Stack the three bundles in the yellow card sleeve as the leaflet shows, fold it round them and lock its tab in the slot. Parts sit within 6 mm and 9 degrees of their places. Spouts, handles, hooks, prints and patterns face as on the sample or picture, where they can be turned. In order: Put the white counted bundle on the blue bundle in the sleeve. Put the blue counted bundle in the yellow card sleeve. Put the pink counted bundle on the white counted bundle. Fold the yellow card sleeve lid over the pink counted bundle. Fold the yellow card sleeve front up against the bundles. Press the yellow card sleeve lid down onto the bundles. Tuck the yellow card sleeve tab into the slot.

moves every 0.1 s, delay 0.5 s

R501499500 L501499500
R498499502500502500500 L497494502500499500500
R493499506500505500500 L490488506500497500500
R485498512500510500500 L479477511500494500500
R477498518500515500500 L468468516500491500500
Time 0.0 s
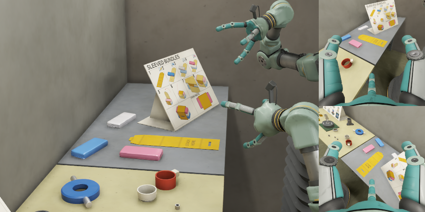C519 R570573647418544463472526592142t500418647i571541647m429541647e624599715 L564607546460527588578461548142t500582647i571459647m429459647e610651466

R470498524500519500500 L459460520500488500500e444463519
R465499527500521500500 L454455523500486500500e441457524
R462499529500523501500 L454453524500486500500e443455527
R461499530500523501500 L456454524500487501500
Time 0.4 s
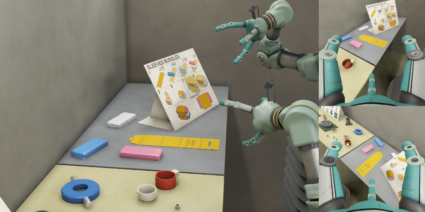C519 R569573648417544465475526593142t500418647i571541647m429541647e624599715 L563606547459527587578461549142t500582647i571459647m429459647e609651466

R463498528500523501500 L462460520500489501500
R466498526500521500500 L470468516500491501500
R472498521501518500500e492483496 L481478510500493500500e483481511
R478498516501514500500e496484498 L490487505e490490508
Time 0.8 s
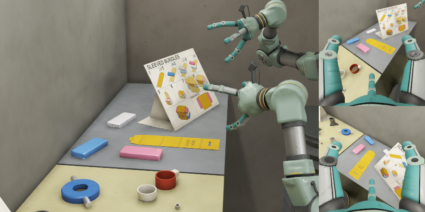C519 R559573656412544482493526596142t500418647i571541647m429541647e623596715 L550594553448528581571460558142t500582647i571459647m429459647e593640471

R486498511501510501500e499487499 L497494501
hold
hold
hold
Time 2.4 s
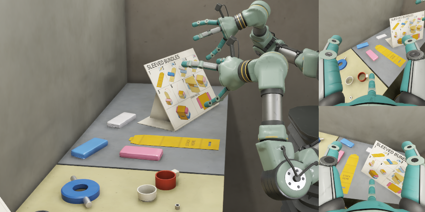C519 R542572670411543513527526593142t500418647i571541647m429541647e619588713 L535580560437527573562461568142t500582647i571459647m429459647e577623481

B514500528
B522499544
B529500557
B535500567
B539501574
B540500579
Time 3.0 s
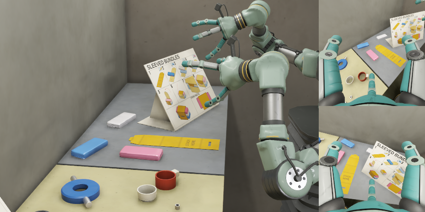C519 R541572669411543512525526593142t500418647i571541647m429541647e616588712 L535580559436527572561461569142t500582647i571459647m429459647e577623480

B540501580
B539501577
L504498499500500501500 B536501570
B531500561
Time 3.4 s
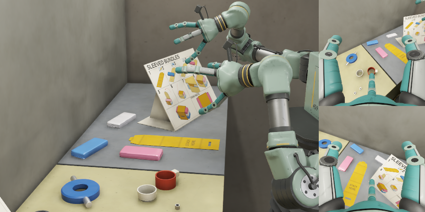C519 R517573650410544499512526596142t500418647i571541647m429541647e586588704 L528580541427528562550461577142t500582647i571459647m429459647e581623468

R503498500 B525500549
B518500535
B510500520
hold
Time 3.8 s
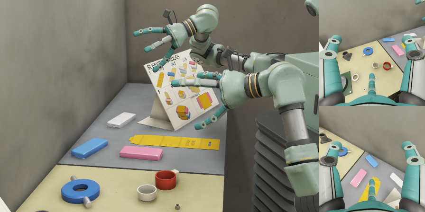C519 R488572616412544480490526596142t500418647i571541647m429541647e544587684 L523580511415528545532461586142t500582647i571459647m429459647e591623452

hold
hold
L500499500
hold
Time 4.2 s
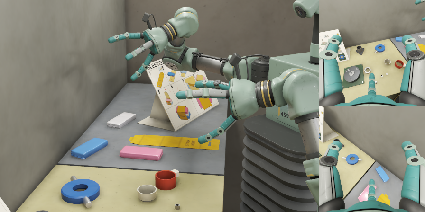C519 R475573591416544468478526594142t500418647i571541647m429541647e519587666 L523580493409527533521461590142t500582647i571459647m429459647e599623443

hold
hold
hold
hold
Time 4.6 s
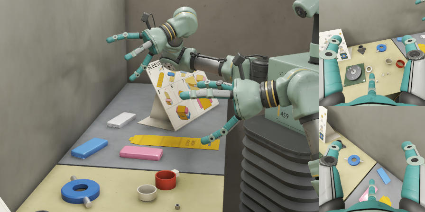C519 R474572588416543466475526593142t500418647i571541647m429541647e517587664 L524580490409527531519461590142t500582647i571459647m429459647e600623442

hold
hold
hold
R501503506500503499500t500508500i493496500m507496500
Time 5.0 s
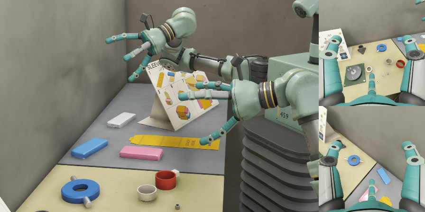C519 R473573587417544466475526593142t500418647i571541647m429541647e517588664 L523580490409527531519461590142t500582647i571459647m429459647e600623443

R500508514501507497500t500512500i490494500m510494500e507493509
R499515526502513494500t500511500i491495500m509495500e512488516
R498520535502517492500t500508499i491495499m509495499e515487520
R497525541503520491500t500506500i491495500m509495500e516486519
R496527545503522490500t500505500i491495500m509495500e518484520
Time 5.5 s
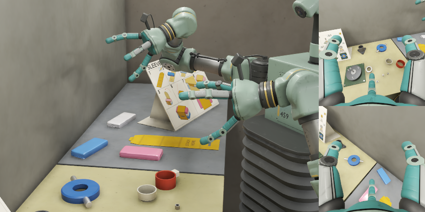C519 R473572588417543466475526593142t500418647i571541647m429541647e517588664 L523580490409527531519461590142t500582647i571459647m429459647e600623443

R496529547503523490500t500506500i490494500m510494500e519483519
R496530548503524489500t500507500i496498500m504498500e519481518
R496530548503524489500t500508500i496498500m504498500e517483515
R496530548503524489500i500500499m500500499e516482512
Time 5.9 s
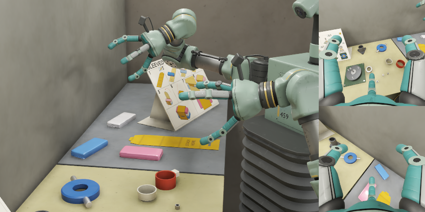C519 R473576594416548476487525596120t500432647i559534647m441534647e520585668 L524580490409527531519461590142t500582647i571459647m429459647e599623442

R496530548504524489500t500499500i494496500m506496500e513484509
R495530548504524489500t500499500i498499500m502499500e511486508
R495530548504524489500e508488505
R495531548503524490500t500505500i496498500m504498500e506491503
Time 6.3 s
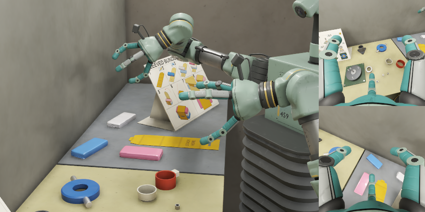C519 R471586609418557497512522597098t500440647i548528647m452528647e526580674 L524580490409527531519461590142t500582647i571459647m429459647e600623443

R495531549503524490500t500504500i501500500m499500500e504494502
R495531549504524489500i498498500m502498500e501496500
R495530549504524489500t500501500i502501500m498501500e499496498
R495530548504523489500
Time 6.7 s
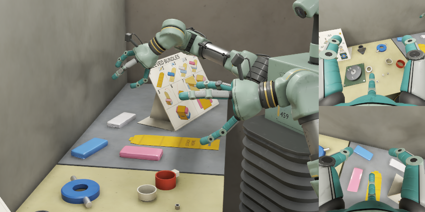C519 R469596625428566519539516591091t500443647i545526647m455526647e531575678 L524580490409527531519461590142t500582647i571459647m429459647e600623443

R495530548504523490500
R494529548503523490500
R494530549503524490500
R494530549503524490500
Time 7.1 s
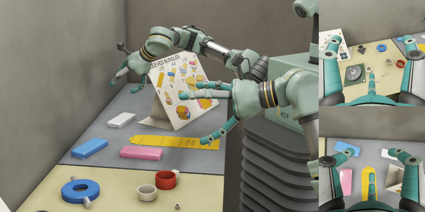C519 R468606640443573538563508578087t500447647i544525647m456525647e533573680 L524580490409527531519461590142t500582647i571459647m429459647e600623443

R495530549504524490500
R494530549504523490500
R494530549504523489500
R494530549503523490500
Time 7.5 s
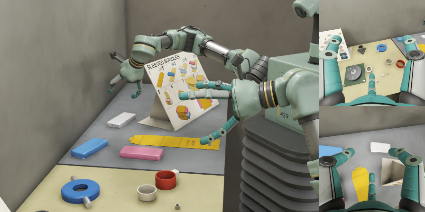C519 R466616656464577553580497560088t500447647i545526647m455526647e533573679 L523580490409527531519461590142t500582647i571459647m429459647e600623443

R494530549503523490500
R494530548503523490500
R495530544503521491500
R495530539503518492500
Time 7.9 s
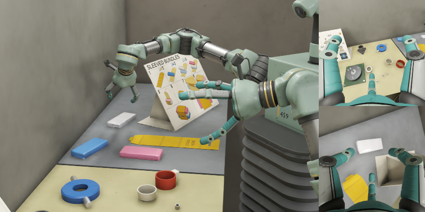C519 R464627672488577562592485536088t500447647i545526647m455526647e529575676 L523580490409527531519461590142t500582647i571459647m429459647e600623443

R498529529502513495500
R499527518502508498500
R501520509
R502511503
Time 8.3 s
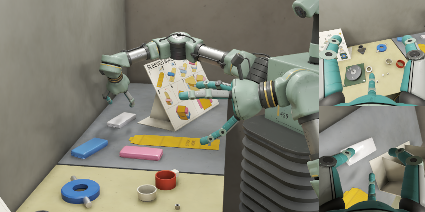C519 R463637688514575564595473512088t500447647i545526647m455526647e522578669 L523580490409527531519461590142t500582647i571459647m429459647e600623442

hold
R502500499500500500500
hold
R502498499
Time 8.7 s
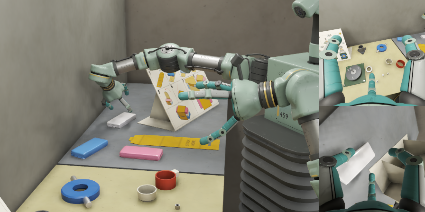C519 R462647698531572562594465495088t500447647i545526647m455526647e513588658 L523580490409527531519461590142t500582647i571459647m429459647e600623442

hold
R503500499
R503508499
R502517498
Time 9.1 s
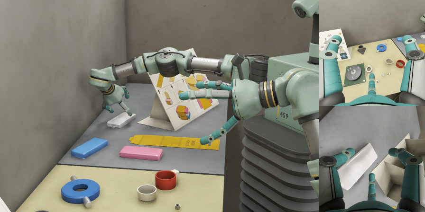C519 R462650699531572562594465493088t500447647i545526647m455526647e512591656 L524580490409527531519461590142t500582647i571459647m429459647e600623442

R502523498500501500500
R502522497
R502515498
hold
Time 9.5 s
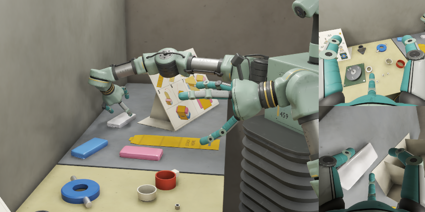C519 R462650699531572562593465493088t500447647i545526647m455526647e512591656 L523580490409527531519461590142t500582647i571459647m429459647e600623442

hold
Rt500505500i495497500m505497500
Rt500512500i490494500m510494500
R503498500t500512500i490494500m510494500
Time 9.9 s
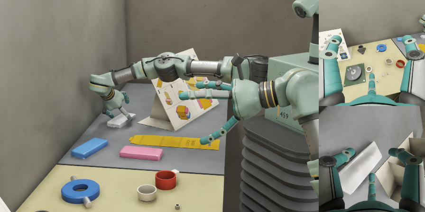C519 R461656699532572562593465493088t500447647i545526647m455526647e511596654 L524580490409527531519461590142t500582647i571459647m429459647e600623442

Rt500500499i499500500m501500500
Rt500500499i498499499m504497499
Rt500504499i494497498m508494498
Rt500507499i492495498m510493498
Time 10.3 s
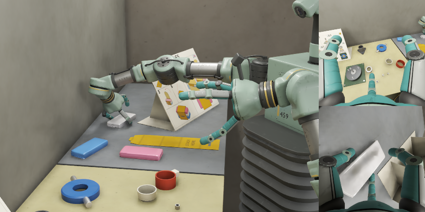C519 R461659698532572562593465492086t500448647i544525647m456525647e511597653 L524580490409527531519461590142t500582647i571459647m429459647e600623442

Rt500512499i491495499m511492498
Rt500512498i493496499
Rt500512498i495497499m510490498
Rm510488497
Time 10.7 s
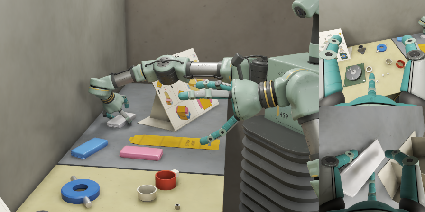C519 R461659698532572562593465492073t500455646i537521647m461523647e511597653 L523580490409527531519461590142t500582647i571459647m429459647e600623442

hold
hold
hold
hold
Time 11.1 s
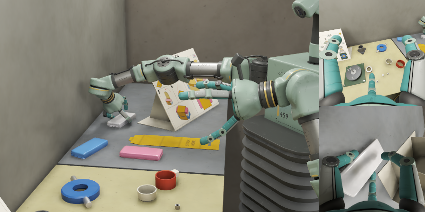C519 R462659698532572562593465492062t500457646i527516645m464524646e511597653 L523580490409527531519461590142t500582647i571459647m429459647e600623442

R503496498m509487497
hold
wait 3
R503486499
R503474498m509486497
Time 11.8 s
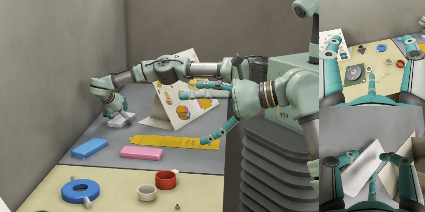C519 R462659698532572562593465492060t500457646i525514644m464524646e511597653 L523580490409527531519461590142t500582647i571459647m429459647e600623442

R504458494500498500500
R506449486500497500500
R509451470500493500500
R512460453500489500500
R515473439500486500500
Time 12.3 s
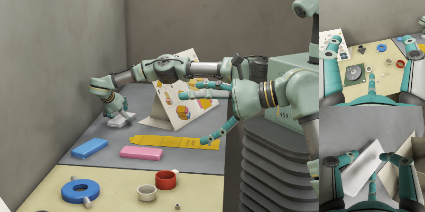C519 R462658698532572562593465492060t500457646i525514644m464523646e511596654 L523580490409527531519461590142t500582647i571459647m429459647e600623442

R517482431500484500500
R518487427500483500500
R518489425500482500500
R519490425500482500500
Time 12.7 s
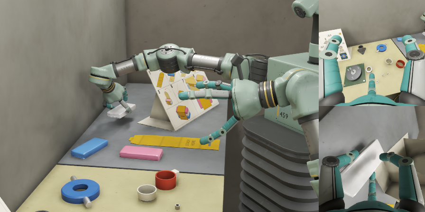C519 R462645695530572563594465495061t500457646i525514644m463523646e514586659 L523580490409527531519461590142t500582647i571459647m429459647e600623442

R519490425500483500500
R519490425500483499500
R518489425499483499500
R518490425499482499500
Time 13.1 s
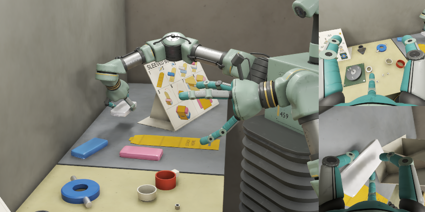C519 R466638675519572567593465511061t500457646i525514644m463523646e518576663 L523580490409527531519461590142t500582647i571459647m429459647e600623442

R517490426499482500500m509486497e484492461
R517491429500483500500e485491457
R516491433500484500500e487488455
R514492444500487500500
